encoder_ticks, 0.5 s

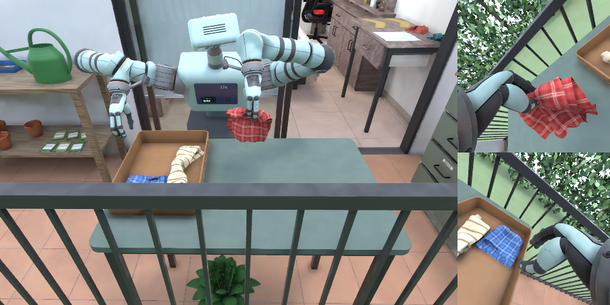R joints 134 91 -88 114 -120 83 -136, 590 -247 992, 10 15 -98, 98 -16 8, 40, tips 13 13 104, 18 66 105, 3 66 105. L joints 136 66 -75 99 123 -116 110, 590 142 1047, 0 0 -100, -98 -18 0, 0, tips 7 -39 101, 18 -43 104, 5 -50 107. Torso joints 81. Base. Camera 1354 118 1468, -81 -5 -59, -4 100 -2
3570,3086,1052,3346,682,2992,504,40,13,13,104,18,66,105,3,66,105,3594,2796,1190,3175,3452,731,3305,0,7,-39,101,18,-43,104,5,-50,107,81,0,0,2048

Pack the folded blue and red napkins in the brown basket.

3571,3087,1052,3348,681,2993,504,40,13,13,104,18,66,105,3,66,105,3596,2797,1190,3177,3453,730,3307,0,17,-61,89,16,-27,95,4,-36,100,82,-38,-80,2049
